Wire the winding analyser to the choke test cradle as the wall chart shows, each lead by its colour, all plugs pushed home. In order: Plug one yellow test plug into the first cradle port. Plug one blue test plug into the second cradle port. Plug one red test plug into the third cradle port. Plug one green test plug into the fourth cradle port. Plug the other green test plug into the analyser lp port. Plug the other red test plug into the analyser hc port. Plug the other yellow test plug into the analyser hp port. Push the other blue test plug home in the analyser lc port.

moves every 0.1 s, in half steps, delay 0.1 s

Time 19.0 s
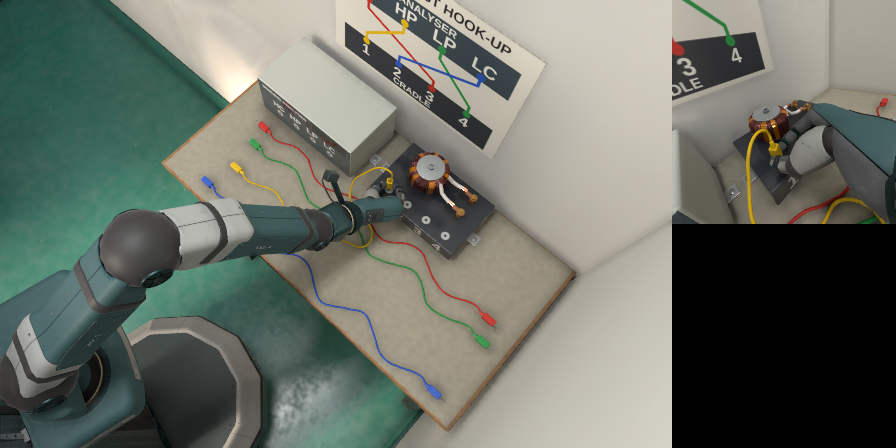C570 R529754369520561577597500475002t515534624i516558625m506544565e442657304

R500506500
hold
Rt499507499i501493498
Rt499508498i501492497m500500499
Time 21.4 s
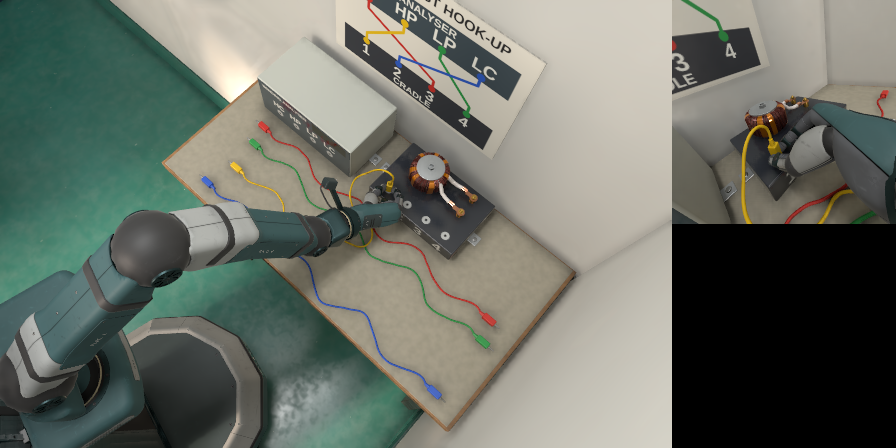C570 R529757368522557579596499474000t517535624i516556625m507545563e444660305

R500524502
R500520502
R502514502
R502508502
R504504502
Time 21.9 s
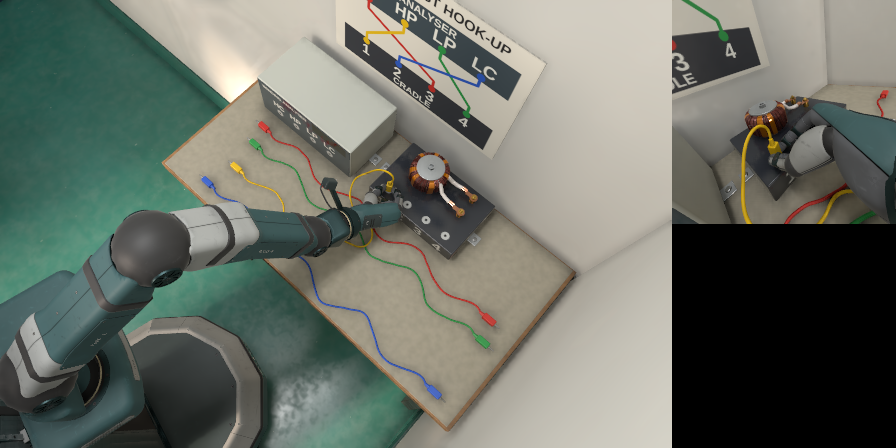C570 R529757369522558579596499474000t517536624i516557625m507545563e444660305

R502504502
R502504502
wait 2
Rt502517494i503485494
Rt501500500i500499500
Rt500498500i499502500
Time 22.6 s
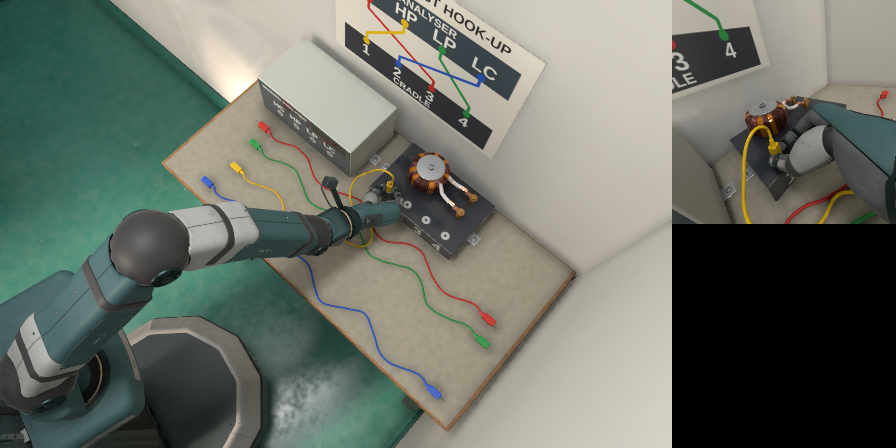C570 R529757368522558578596500474003t517534624i516558625m507545563e444660305

R502504502t500496500i499504500
Rt499494500i499507500m500500502
Rt499494500i499508500m500501504
Rt498495500i499509500m500500505
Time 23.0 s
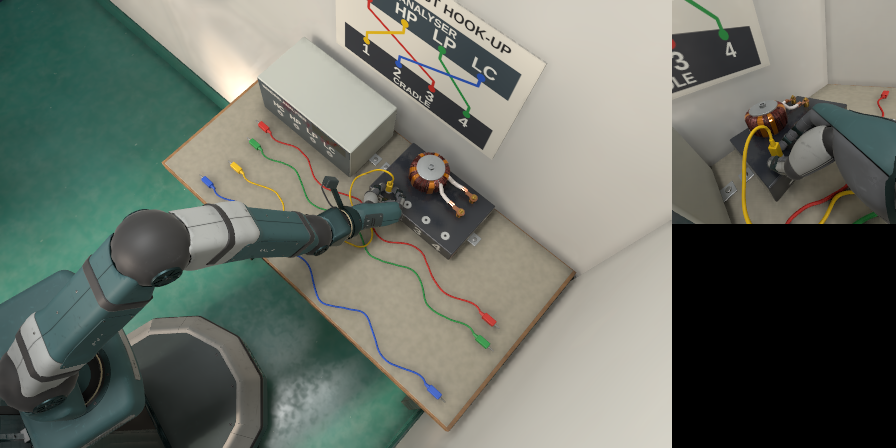C570 R530757369521558578596500474009t517529624i516561625m507545565e444660305

Rt498496500i499508501m500498508
R499498494t497497500m500497505
R494490483500502500500t499503500i500501500m500499505
R487480474t500511498i501491498m500500501
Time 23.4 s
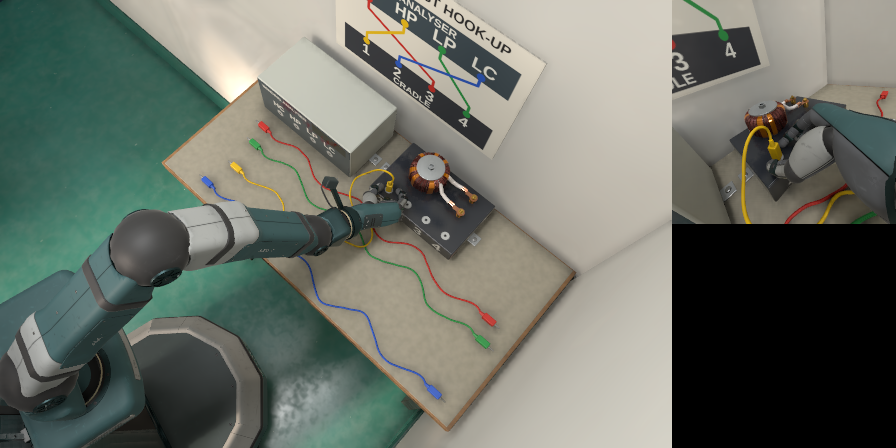C570 R529756367522558578596500473014t515527624i515568625m507543572e443659304

R479470469500502500500t502520495i503482495m500501498
R477468471500502500500t502522492i503480493m500500497
R480474478t499491502i498507502m499500502
R487482486m500500502
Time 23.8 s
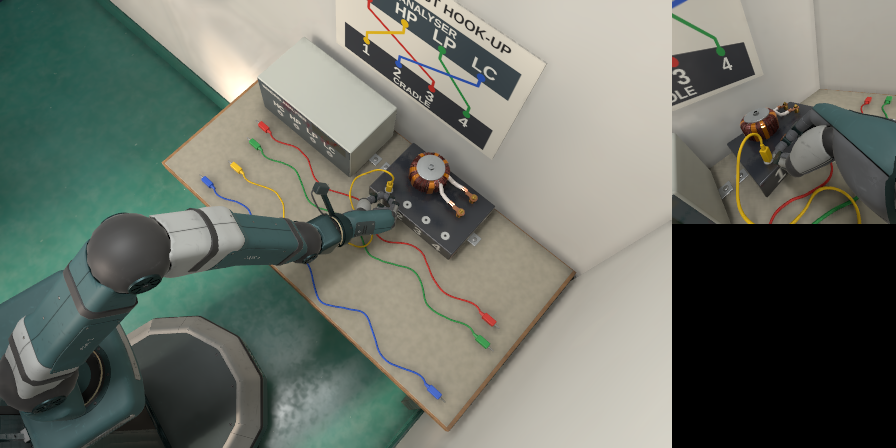C570 R525750361523558578596500472000t516542621i517555622m506543571e439652300

R495492493m500500502
R498498498m500500502
hold
hold
hold
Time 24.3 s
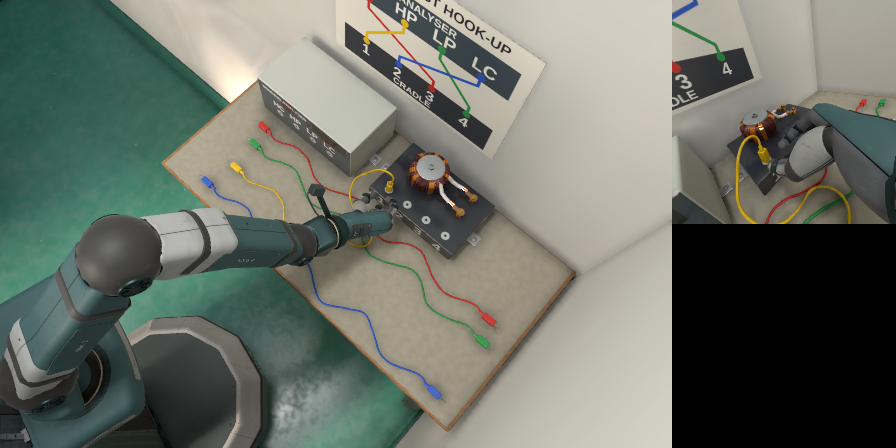C570 R524749361523558578596500471011t515528624i515565625m506543575e438651299

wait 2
R491480487494498497500t500499500i500501500
R481456472485494494500
R475434455477492489500
R476426445469490488500
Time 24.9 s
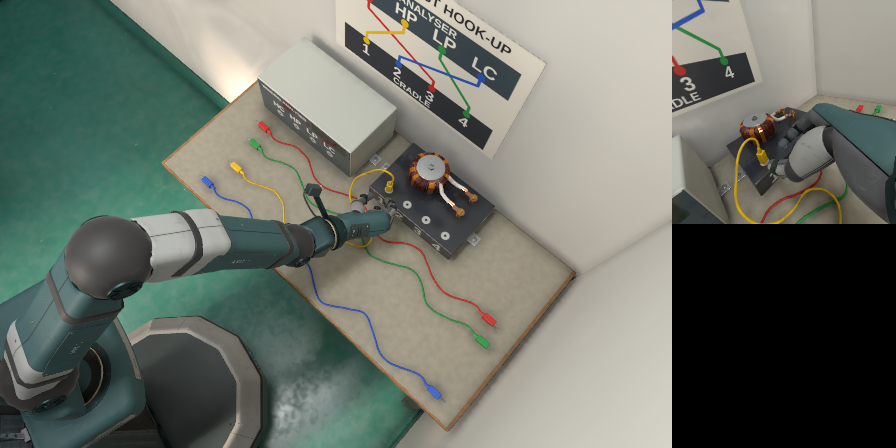C570 R521741355524565573597493475012t515527624i515566625m506543575e432644294

R483436440465488488500
R491448439465488486500
R505466438465490488500
R515480437463490488500
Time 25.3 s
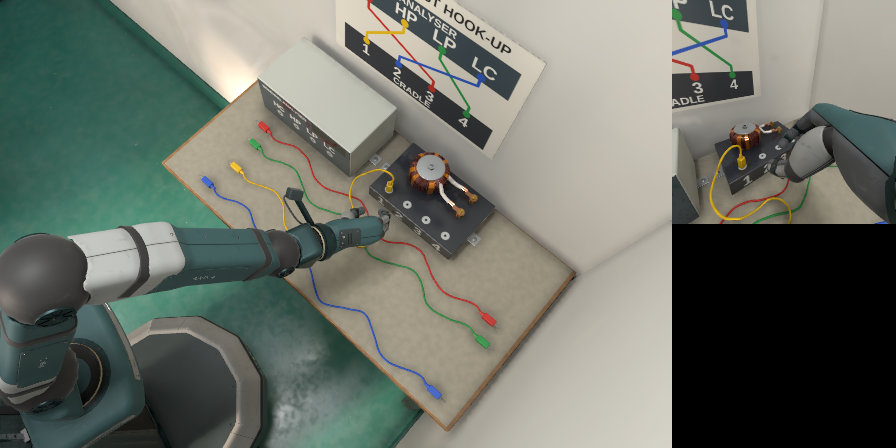C570 R519731343525577559597480485012t515527624i515566625m506543575e422636286

R521490436463490490500
R526500435463490490500
R530504435463490490500
R530506433463490492500
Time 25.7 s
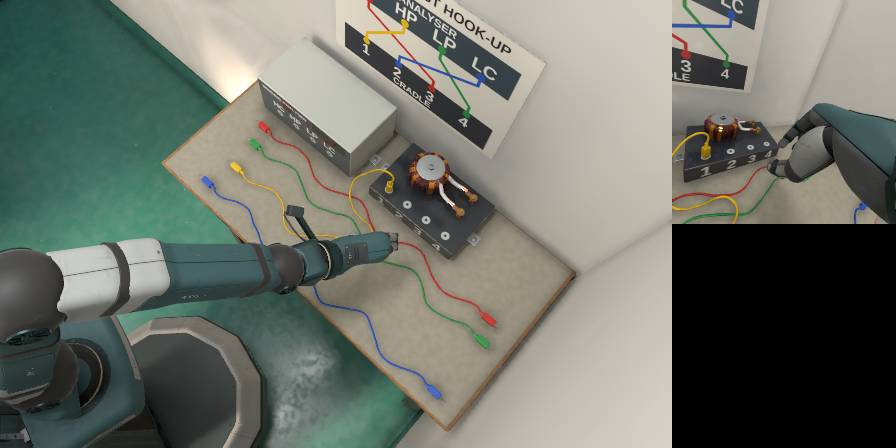C570 R523730329528588539595470499012t515527624i515566625m506543575e421635282

R530506433463488492500
R530506433463488492500
R530508433462488494500
R530508433464488496500
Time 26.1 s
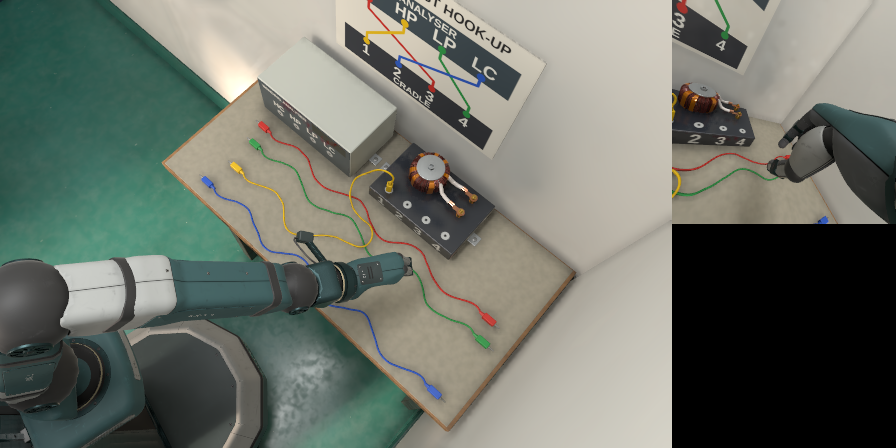C570 R530732314531594516593467517012t515527624i515566625m506543575e424635279

R530510433464488496500
R530514433464486496500
R528520433464486496500
R528524433464486498500
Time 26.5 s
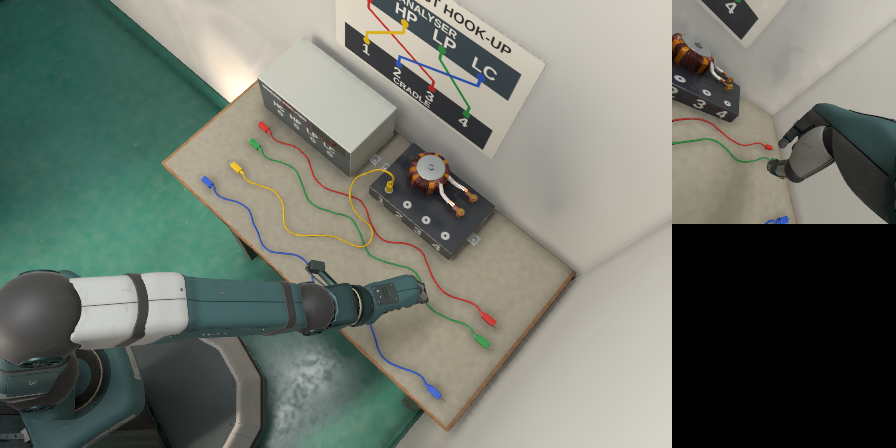C570 R536735300533594494589471534012t515527624i515566625m506543575e428637276

R526530433464484498500
R524540432464484498500
R522552434464484500500
R519560436466484500500
